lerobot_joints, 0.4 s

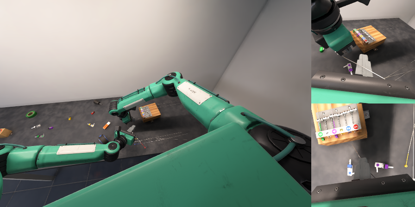R joints 74 4 -111 75 74 -86 -11, 552 -19 51, -1 -37 -93, -100 3 0, 0. L joints 64 33 -119 120 155 53 98, 460 -6 114, 65 -60 -47, -68 -73 0, 0. Torso joints 806. Base. Head -22 51. Camera 126 -27 750, 57 -24 -78, -38 -93 0
{"right_j1.pos": 73.7, "right_j2.pos": 4.4, "right_j3.pos": -110.9, "right_j4.pos": 75.0, "right_j5.pos": 74.2, "right_j6.pos": -86.4, "right_j7.pos": -10.9, "right_grip.pos": 0, "left_j1.pos": 64.0, "left_j2.pos": 32.7, "left_j3.pos": -119.1, "left_j4.pos": 119.7, "left_j5.pos": 155.2, "left_j6.pos": 53.3, "left_j7.pos": 97.9, "left_grip.pos": 0, "t1.pos": 805.9, "forward.pos": 0.0, "left.pos": 0.0, "turn_left.pos": 0.0, "pan.pos": -22.1, "tilt.pos": 51.4}

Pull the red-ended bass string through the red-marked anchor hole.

{"right_j1.pos": 73.7, "right_j2.pos": 4.4, "right_j3.pos": -110.9, "right_j4.pos": 75.0, "right_j5.pos": 74.2, "right_j6.pos": -86.4, "right_j7.pos": -10.9, "right_grip.pos": 0, "left_j1.pos": 64.0, "left_j2.pos": 32.7, "left_j3.pos": -119.2, "left_j4.pos": 119.7, "left_j5.pos": 155.2, "left_j6.pos": 53.3, "left_j7.pos": 97.9, "left_grip.pos": 0, "t1.pos": 805.9, "forward.pos": 0.0, "left.pos": 0.0, "turn_left.pos": 0.0, "pan.pos": -22.1, "tilt.pos": 51.4}
